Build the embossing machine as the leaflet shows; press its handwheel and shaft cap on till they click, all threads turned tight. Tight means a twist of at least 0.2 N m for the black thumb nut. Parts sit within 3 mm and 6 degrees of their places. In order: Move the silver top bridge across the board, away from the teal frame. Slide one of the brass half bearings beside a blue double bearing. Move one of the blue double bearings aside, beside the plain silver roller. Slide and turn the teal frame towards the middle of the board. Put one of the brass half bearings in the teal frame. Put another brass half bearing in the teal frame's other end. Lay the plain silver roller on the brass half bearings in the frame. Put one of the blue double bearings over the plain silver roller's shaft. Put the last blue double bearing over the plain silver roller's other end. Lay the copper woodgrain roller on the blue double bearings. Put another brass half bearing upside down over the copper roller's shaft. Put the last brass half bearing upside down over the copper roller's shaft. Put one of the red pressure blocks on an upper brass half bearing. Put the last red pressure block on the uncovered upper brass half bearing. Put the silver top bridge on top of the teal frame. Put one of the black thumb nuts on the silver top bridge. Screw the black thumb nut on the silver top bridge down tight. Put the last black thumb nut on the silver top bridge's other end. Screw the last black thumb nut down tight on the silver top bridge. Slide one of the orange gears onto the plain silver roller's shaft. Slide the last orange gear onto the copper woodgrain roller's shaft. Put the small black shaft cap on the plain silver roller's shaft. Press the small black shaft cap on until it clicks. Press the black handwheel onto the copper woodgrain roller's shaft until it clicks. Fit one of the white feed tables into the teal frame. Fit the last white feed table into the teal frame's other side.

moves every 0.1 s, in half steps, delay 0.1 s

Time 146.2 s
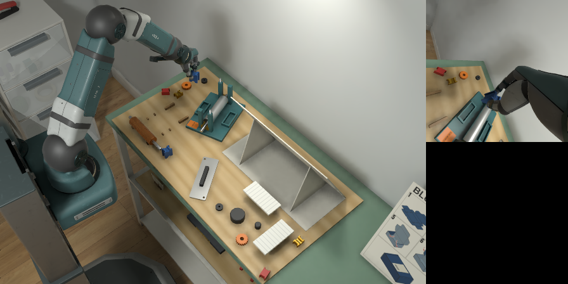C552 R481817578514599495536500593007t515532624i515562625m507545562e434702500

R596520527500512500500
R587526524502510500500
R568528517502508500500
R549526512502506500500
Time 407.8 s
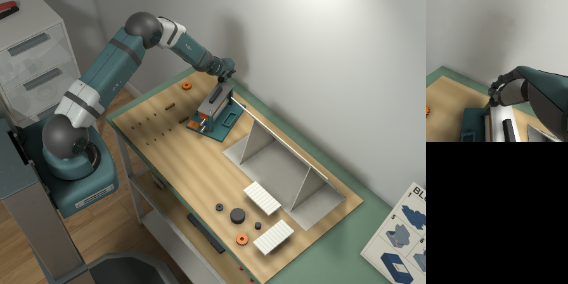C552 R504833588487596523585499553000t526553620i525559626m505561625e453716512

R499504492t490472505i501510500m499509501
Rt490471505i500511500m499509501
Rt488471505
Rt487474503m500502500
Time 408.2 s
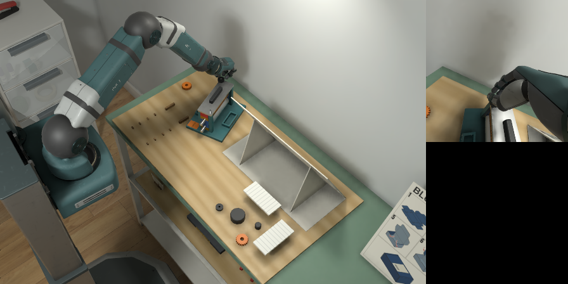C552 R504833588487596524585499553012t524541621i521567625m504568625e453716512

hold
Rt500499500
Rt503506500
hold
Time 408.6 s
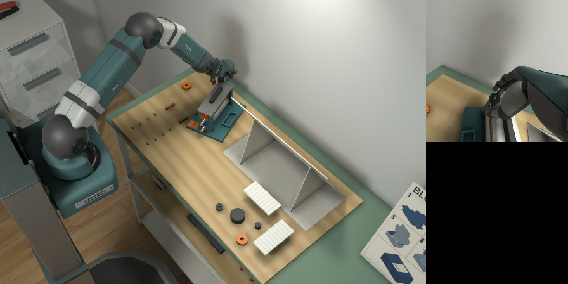C552 R504834587486596523585500553039t512517624i521570625m504570625e453716512

hold
hold
R500500500493490495500
R500500500486480490500
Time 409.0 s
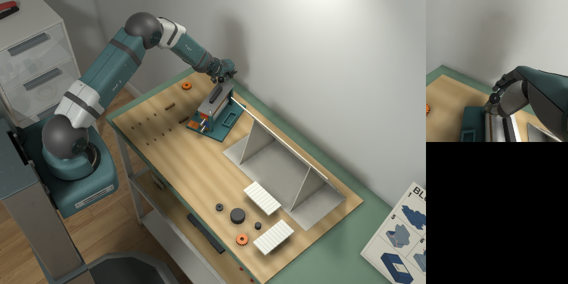C552 R504834587486596523585500553033t515523624i521570625m504570625e453716512

R498500502484474488500
R498500502484474488500
R498500502486474488500
R498500502486474486500
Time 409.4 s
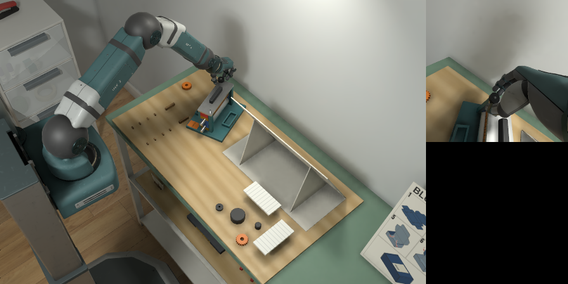C552 R504834587491599511575500566033t515523624i521570625m504570625e453717513

R498500500488474486500
R498500500489474486500t497501500
R500500500489474486500t495501500
R500500500489474486500t493501500
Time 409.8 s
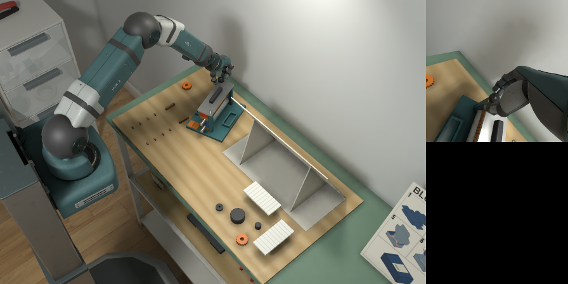C552 R503834587500600501562500579032t520523624i521570625m504570625e452717514

R500500500489474484500t491501500
R502500498491474483500t489500499
R502502498491474481500t487500499
R504502497493476483500t488505500i500496500m500495500
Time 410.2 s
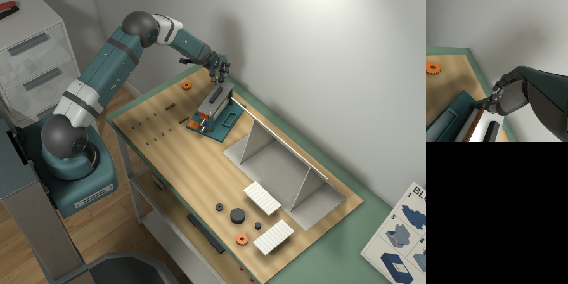C552 R503834587511599494546500589031t523524624i521570625m504570625e451717514

R508502497496484488500t490503500
Rt490503500i500496500m500495500
Rt489504500i500496500m500499500
R508502499500498498500i500496500
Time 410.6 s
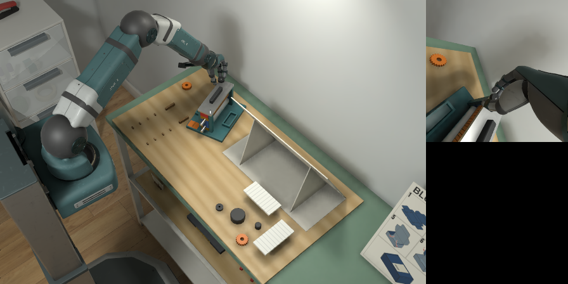C552 R503834586520598492536500593025t527527624i521566625m504566626e451717514

R506502499t487504500i500496500
Rt487505500i500501500
R506502499t487506500
hold
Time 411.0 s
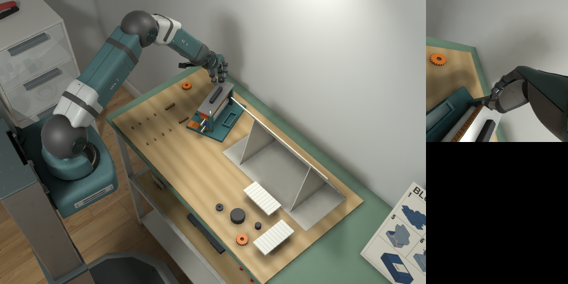C552 R503834586520598492535500594022t528529625i521565625m504566626e451717514

Rt487506500
Rt487507500
Rt487507499
Rt487508499
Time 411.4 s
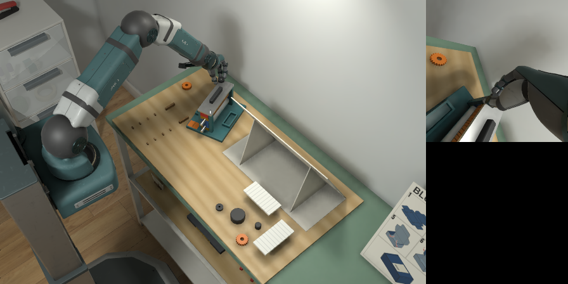C552 R503834586520598492535500594018t528533625i521566625m504566626e451717514

Rt488507499
hold
Rt489506498i500496499m500497499
Rt491518493i499488497m500493498
Rt493529486i499481494m501489496
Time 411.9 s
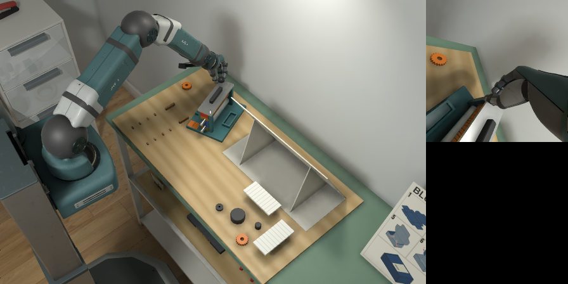C552 R503834586520598492535500594012t527538625i521564625m504566625e451717514

Rt494531484i499481493m501489495
Rt494530484i499482492
Rt493519490i499484493m500490496
Rt492514493
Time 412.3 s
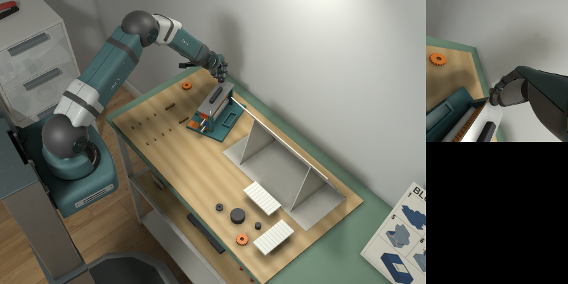C552 R503834587520598492535500594000t528555617i520559624m504561624e451717515

hold
Rt493513492i500483493m501492497
R503498491500504502500t493513492
R505498491503512508500m501492497
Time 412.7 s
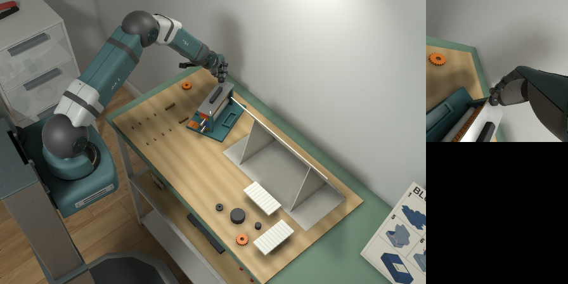C552 R503834587521598492535500594000t527556618i519560624m504560624e451717515

R507498491506522513500
R507498491509526517500
R505498491509528517500
R505498491509528517500
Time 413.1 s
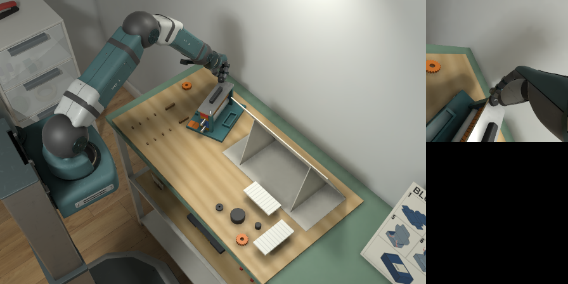C552 R504834588511599495547500588000t526556618i519560624m504559624e451717514

R505498491511528516500
R504500489511528516500
R502500489511528516500
R502500488513528516500
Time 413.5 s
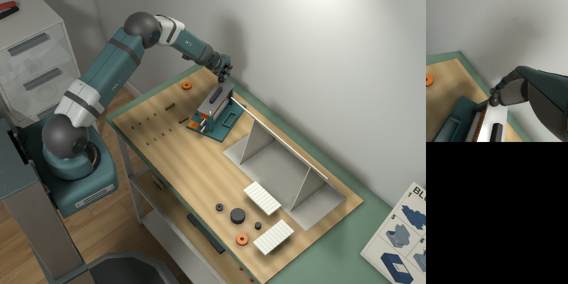C552 R504834588499600502563500578000t526556618i519558623m504559624e452717514

R502500488512528514500t494514492
R502500488512528514500
R502500488514528514500
R502500488516528513500
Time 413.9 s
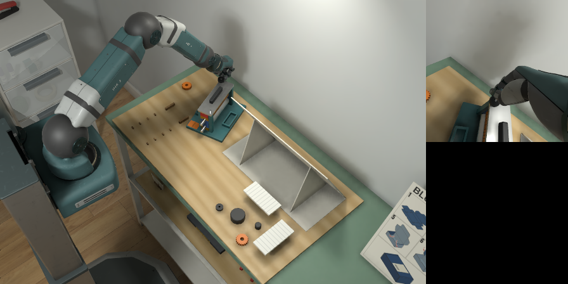C552 R504834588490599512577500564000t526556618i519558623m504560624e453717513

R500502488516526512500
R500502488510516509500i501484493
hold
R498502490
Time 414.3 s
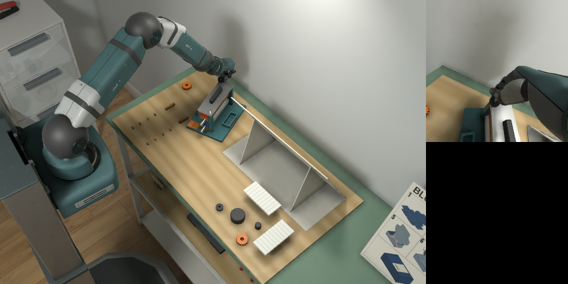C552 R504833588487596523585499553000t527557618i519558623m504560624e453717513

R498502490500502502500i501484493
hold
Rm500491496
Rt494513492m500492496
Rt494502497i501491497m500496498
Rt490481503i501504501m500504500
Rt489467505i500513503m500509501
Rt490468506i500514503m500509501
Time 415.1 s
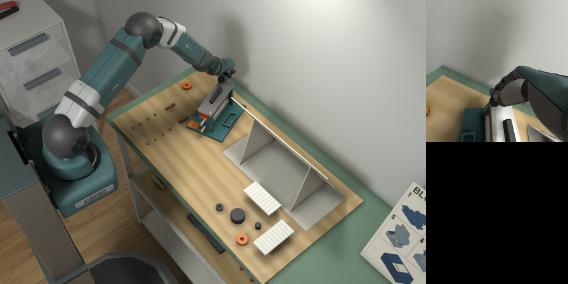C552 R504833587487596523585499553000t526553618i519559624m504562624e453717512

Rt488470505i501509502
Rt489478503i501503500
Rt496493501i501500499
Rt501503500
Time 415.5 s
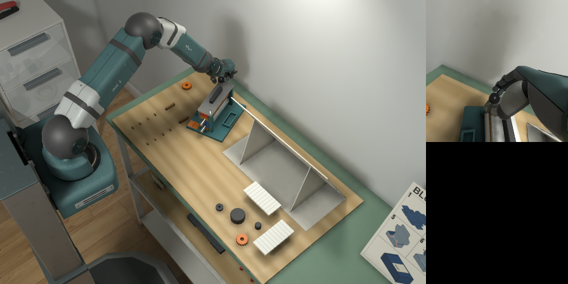C552 R504834586486596523585500553038t514518624i520572627m504571625e453716512

Rt503507500
hold
Rt501503501i500499500
hold
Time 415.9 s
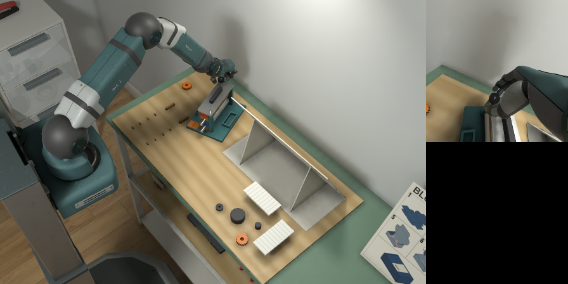C552 R504834586486596523585500553035t515522624i521571626m504571625e453716512

R500500500498498500500t500501500
R500500500493490495500
R498500502488480490500
R498500502484476488500
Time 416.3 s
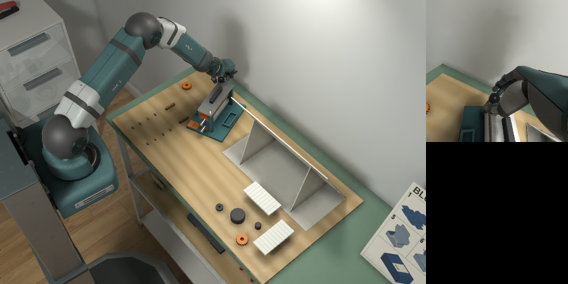C552 R504834586487597520584500555032t515523624i521570626m504571625e453717512

R498500502484474488500
R498500502486474486500
R498500500488474486500
R498500500488474486500t498500500
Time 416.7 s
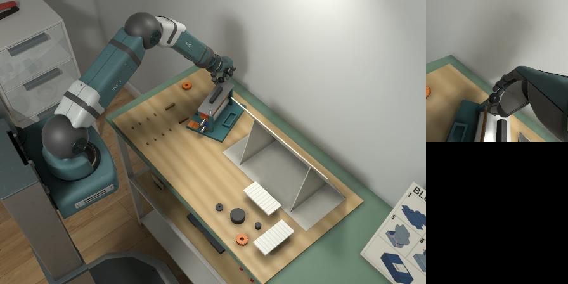C552 R504834587493599508572500569033t517523624i521570626m504571625e453717513

R498500500488474486500
R498500500489474486500t495500500
R500500500489474486500t493500500
R500500498489474486500t491499500
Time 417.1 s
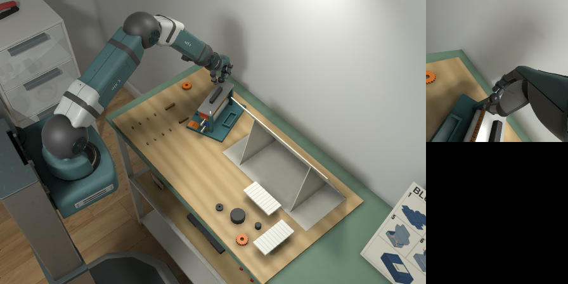C552 R503834587503600498558500582032t521524624i521570626m504571625e452717514

R502500498491474483500t489499500
R502500498493474481500t487499500
R504502497493476483500t488504500i500494500m500495500
R508502497494484489500t490504500
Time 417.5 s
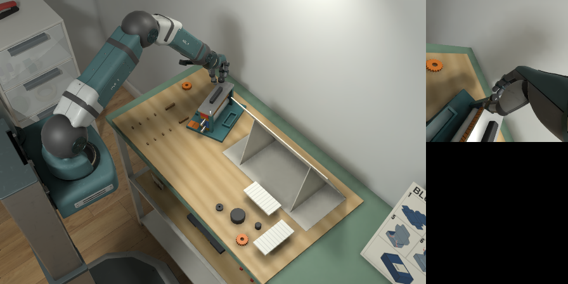C552 R503834587515599493542500591030t524525624i521570626m504571625e451717514

Rt490504500i500493500m500495500
Rt489504500i500493500m500495500
Rt488505500i500498500m500500499
R506502499i500499499m500501500
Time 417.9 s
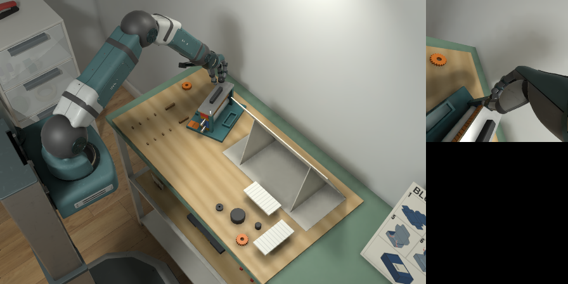C552 R503834587520598492536501593022t527528625i521563626m504566626e451717514

Rt488506500
Rt488506499
Rt488507500
hold
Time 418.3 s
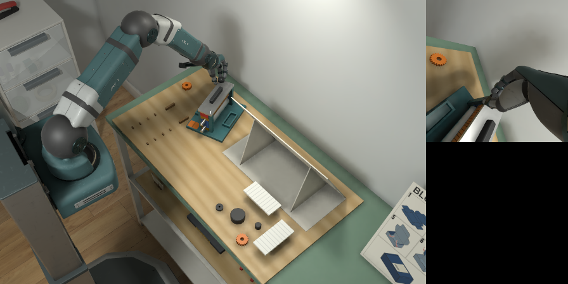C552 R503834586520598492536501593019t527531625i521564626m504567626e451717514

Rt488506500i500499500
Rt488507499
Rt488507499
hold
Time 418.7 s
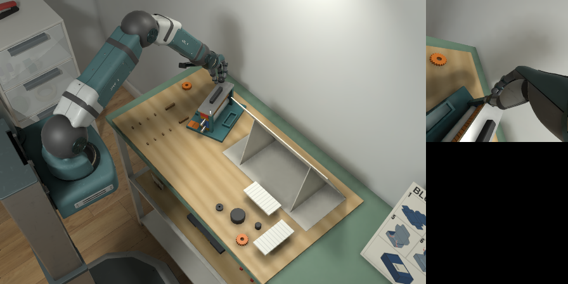C552 R503834586520598492535501594015t527536625i521564626m504567626e451717514

Rt490513495i500491497m500495498
Rt492525489i499483494m500491496
Rt494533483i499478491m500488495
Rt494531484
R508500497
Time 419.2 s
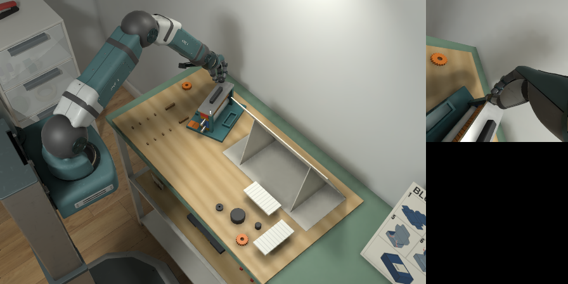C552 R503834587520598492535501594001t527545622i521559624m504564624e451717514

Rt492517491
Rt492517491
R505498495502502500500
R507498493505512507500t492518490i498482492m501491497
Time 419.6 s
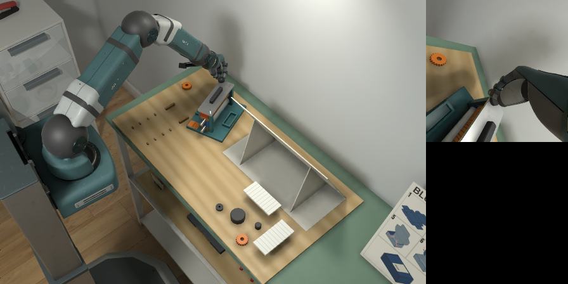C552 R503834587520598492535500594000t527552619i522558624m504562624e451717515

R509498494507522515500
R509496494507526517500
R509498492509528517500
R509498490511528516500
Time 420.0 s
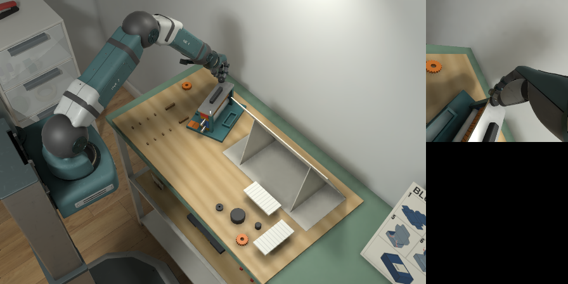C552 R503834588510599494547500588000t527554619i520558624m505561624e451717514

R506500489511528516500
R504500489511528516500i500481492
R504500489511528516500
R504500489512528514500
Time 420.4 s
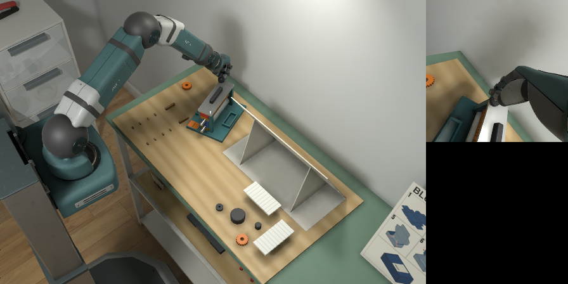C552 R504834588499600502563500578000t526554619i521559624m505561624e452717514

R504500489512528514500
R504500489514528514500
R502502489514528514500
R502502488516528513500
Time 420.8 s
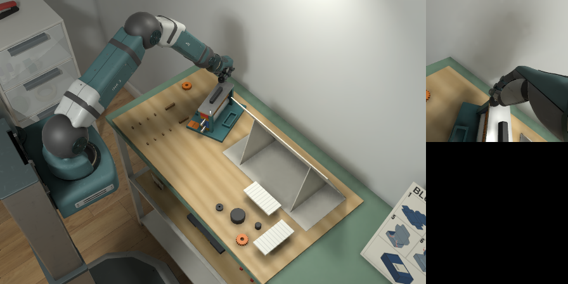C552 R504834588491599513577499564000t527554619i522559625m505561624e453717513

R502502489514526514500
R500502490510518509500
hold
hold
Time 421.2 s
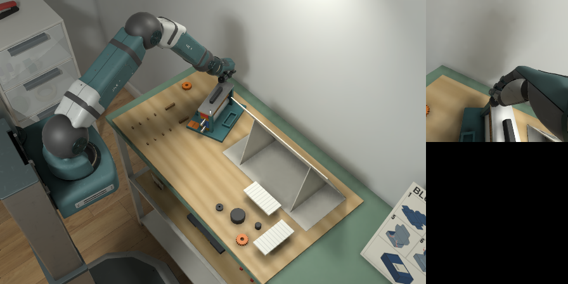C552 R504833587487596523585499553000t526554619i522559625m505561624e453717512

Rt495516491
Rt494505497i498488495m499496498
Rt490485503i499501499m499504500
Rt489471505i500510501m499509501
Rt489471505i501511501m500509501
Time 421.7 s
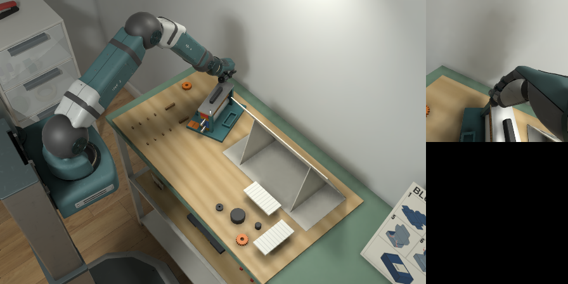C552 R504833587487596523585499553000t526550619i521560624m504563624e453716512

Rt488471505
Rt488475503m500502500
Rt494489501
Rt500501500
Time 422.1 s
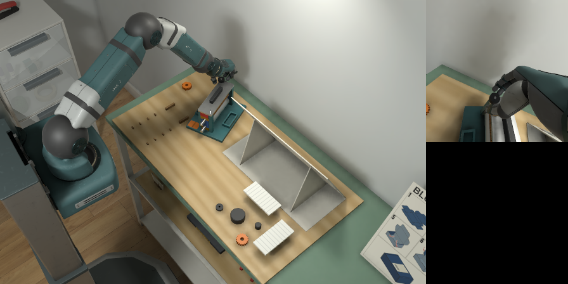C552 R504834586486596523585500553037t513518624i521570625m504571625e453716512

Rt502506500
hold
hold
hold
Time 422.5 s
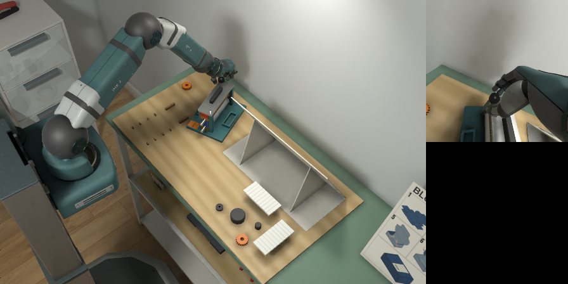C552 R504834586486596523585500552033t514522624i521570625m504571625e453716512

R500500500493490495500t501501500
R500500502486480490500
R498500502484474488500
R496500503484474488500
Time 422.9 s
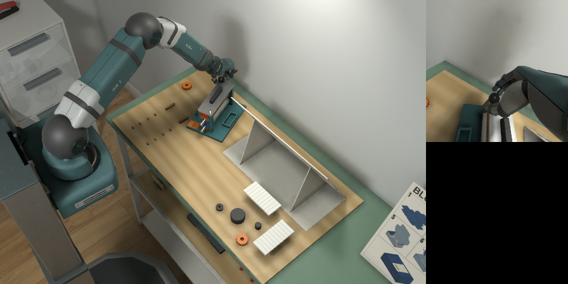C552 R504834586489598516580500560032t515523624i521570625m504571625e453717512

R498498502486474486500
R498500502488474486500
R498500500488474486500t498500500
R498500500488474486500
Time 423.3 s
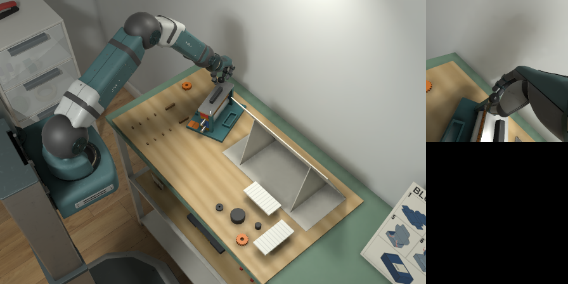C552 R504834587496600504567500574032t518523624i521570625m504571625e452717513

R500500500489474486500t495500500
R500500500489474486500t493500500
R500500498491474485500t491500500
R502502498491474483500t489499500
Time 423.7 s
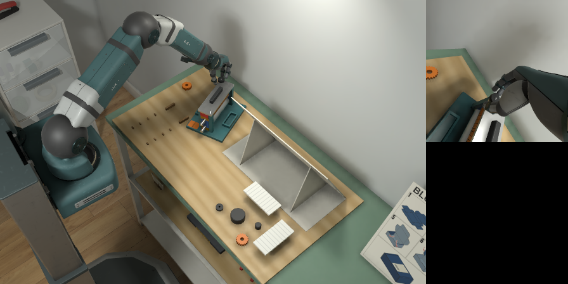C552 R503834587507600496552500585032t522524624i521570625m504571625e452717514

R502502498491474483500t487499499
R504502497493476483500t488504500i500495500m500495500
R506502497496484488500t490503500
Rt490503500i500495500m500495500
